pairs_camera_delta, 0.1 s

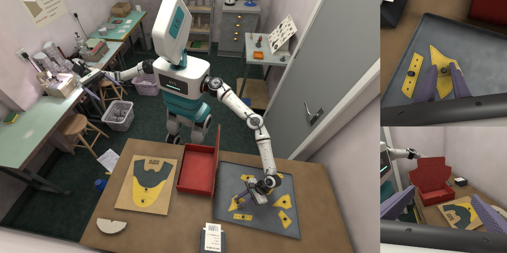R -466 -198 993, 79 59 -19, -61 69 -40, 128. L 276 433 991, -48 65 59, -28 -75 60, 28. Base. Camera 1078, -2 -62 -79

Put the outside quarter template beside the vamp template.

L: position x=+0 y=+0 z=+0 grip=-28 | base forward=+0 left=+0 turn_left=+0.0
